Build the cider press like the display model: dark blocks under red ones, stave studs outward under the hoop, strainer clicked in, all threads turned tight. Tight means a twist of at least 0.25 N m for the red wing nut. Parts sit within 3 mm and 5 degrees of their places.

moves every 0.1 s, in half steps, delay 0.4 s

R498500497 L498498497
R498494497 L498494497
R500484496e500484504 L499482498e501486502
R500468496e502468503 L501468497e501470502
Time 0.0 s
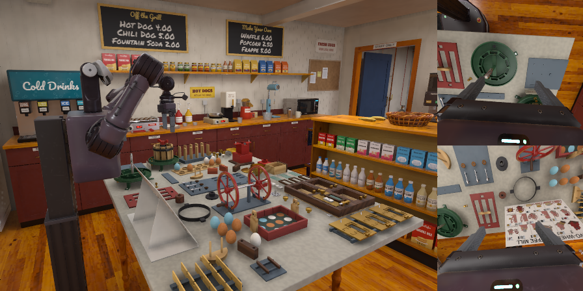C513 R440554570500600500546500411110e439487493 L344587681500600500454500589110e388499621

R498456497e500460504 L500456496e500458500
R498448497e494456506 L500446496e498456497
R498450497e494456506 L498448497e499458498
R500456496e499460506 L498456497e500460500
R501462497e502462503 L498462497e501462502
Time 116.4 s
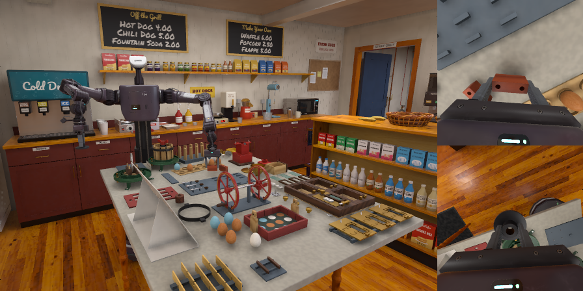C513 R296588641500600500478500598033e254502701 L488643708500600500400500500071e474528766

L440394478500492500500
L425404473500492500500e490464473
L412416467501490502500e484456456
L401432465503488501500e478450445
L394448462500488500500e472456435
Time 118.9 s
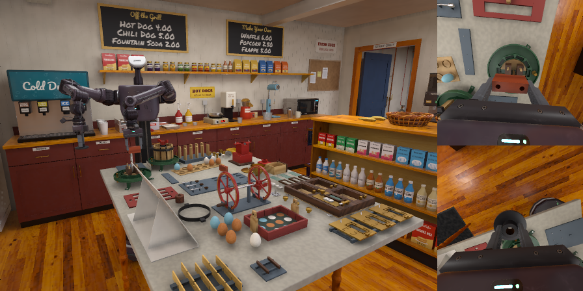C513 R295589641500600500478500598033e254502701 L366601661500600501412500452071e412506717

L500522504
hold
L503498505
hold
hold
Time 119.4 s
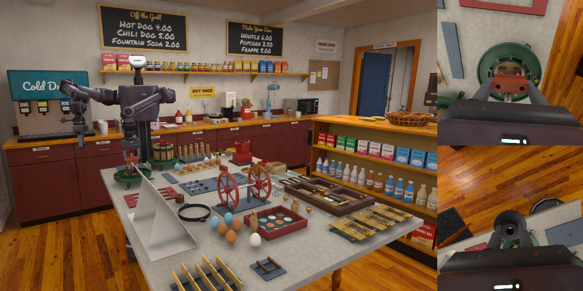C513 R295588641500600500478500598033e254502701 L363616660500600501413501451071e405517715

hold
hold
L504498507
L507498507
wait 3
L500506504498500501500
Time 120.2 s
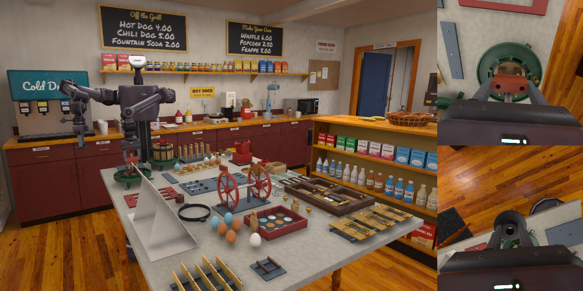C513 R295589641500600500478500598033e254502701 L363616660500600501413501451071e405517715

L500514504
L502516503
L502514503
L502518503
L502522503
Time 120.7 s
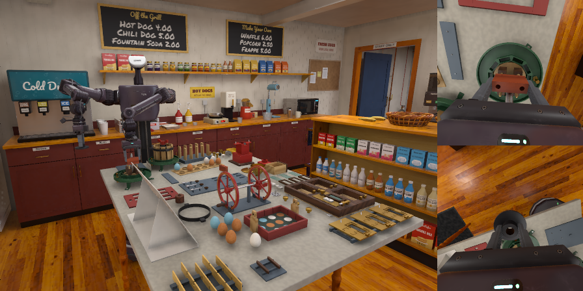C513 R295588641500600500478500598033e254502701 L363618660500600500413500451071e406517715

L503518505
L502512503
L502506503
hold
hold
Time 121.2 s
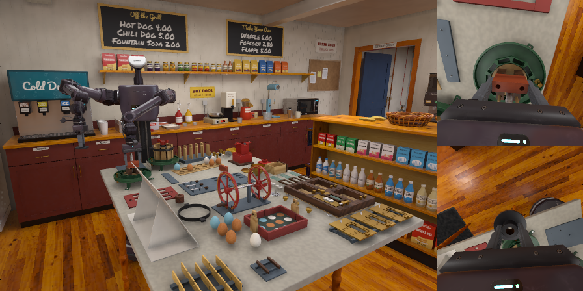C513 R295588641500600500478500598033e254502701 L363623660500600500413500451071e405521715

L501500506499500498510
hold
hold
hold
hold
L502500503
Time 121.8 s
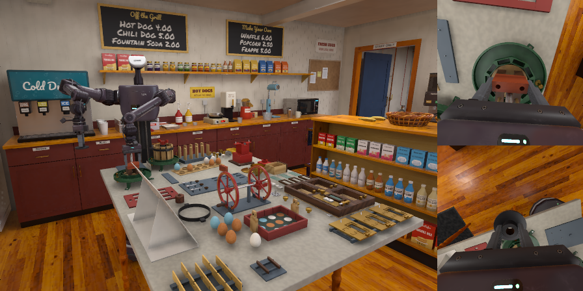C513 R295588641500600500478500598033e254502701 L363624660500600500413500451071e404522715

L502486503
L503462505
L506450506
L511454507
L526470515500498500461
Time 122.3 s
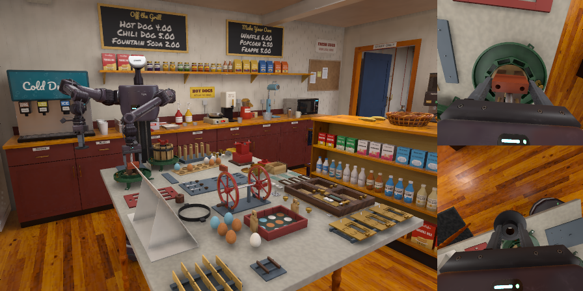C513 R295589641500600500478500598033e254502701 L363625660500600500413500451081e404522715

L551486522
L578496532501498502500
L601500541501496502500
L612500548500496500500
L616498551500496500500
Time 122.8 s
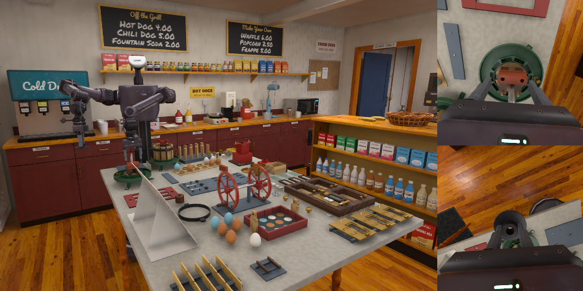C513 R295588641500600500478500598033e254502701 L366615661501600499413500450081e410516715

L615498549500496500500
L615498549500496500500e581490551
L617498548500496500500e575488557
L617500548e567490560
L617500548500496500500
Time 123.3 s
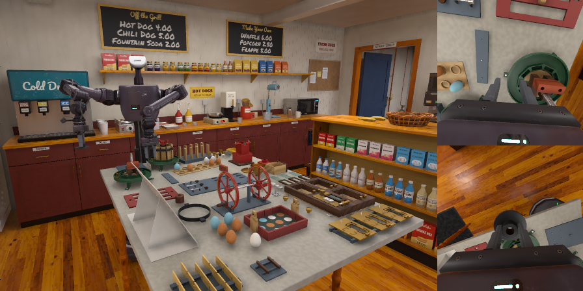C513 R296588641500600500478500598033e254502701 L393615671500600499415500447042e436512723

L617498548502496499500
L617498548502496499500e555512570
L615500549500496500500e548516569
L617500548500496500500e544524571
L615498546500496500500e536522570
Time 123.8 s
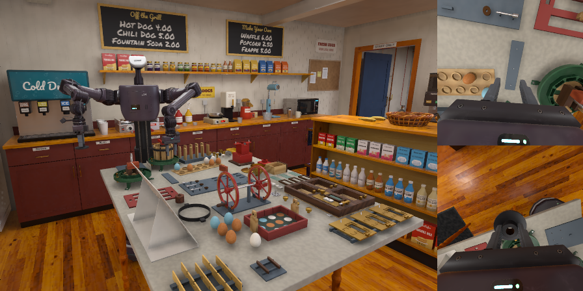C513 R295589641500600500478500598033e254502701 L425615684500600499417499444042e459509741

L615500549500496500500
L614498547502496499500
L613496546501496497500
L614498547499496498500
L613502546500496500500
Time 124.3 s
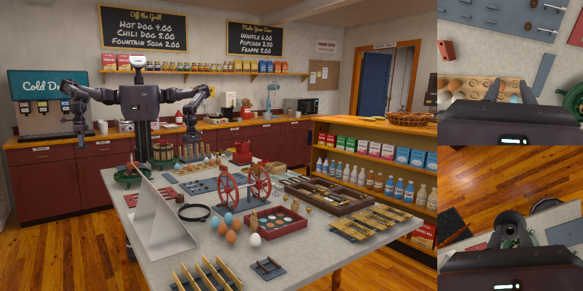C513 R296588641500600500478500598033e254502701 L457615696499600499419499441042e472513762

L607510544500496500500
L595524540e502522499
L580540535499498498500e499530491
L562554528499496498500
L545562519
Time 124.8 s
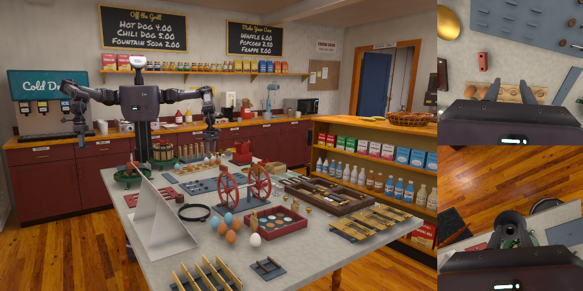C513 R296588641500600500478500598033e254502701 L489615709500600500421499438042e477516776

L526564512
L515564509e492538468
L506556506e493538469
L500548504
L499530503
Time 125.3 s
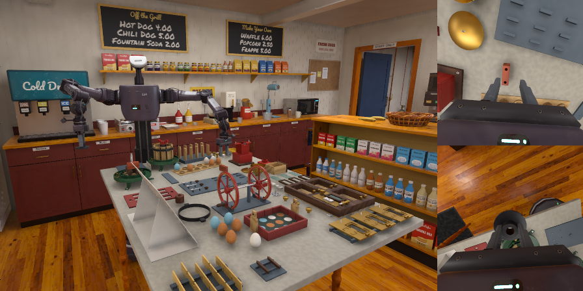C513 R296588641500600500478500598033e254502701 L510628717500600499423499436042e477523775

L497512502
hold
hold
hold
hold
